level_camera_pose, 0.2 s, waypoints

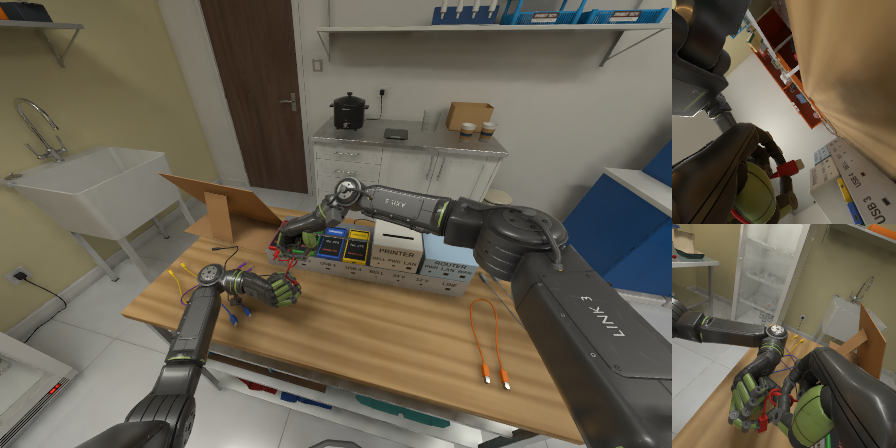R -107 423 377, -21 94 -28, -96 -15 22, 0, tips 19 40 105, 20 49 106, 7 45 62, -10 43 56, -22 42 51. L -100 507 375, 86 2 51, -51 -1 86, 3, tips 18 -33 106, 19 -59 108, 7 -43 67, -9 -40 59, -21 -39 54. Base. Head 4 39. Camera 628, 0 63 78, 100 0 0
R473606344479594472404485522000t500500500i500500500m500500500r500500500l500500500 L475627344586502551449499586003t500500500i500500500m500500500r500500500l500500500 B500500500 E500500

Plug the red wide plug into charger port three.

Rt499498499i499506499m500499507r500499504l501499503 L475627344586502551449499586000t501494497i502508496m500500498r500499498l500499499
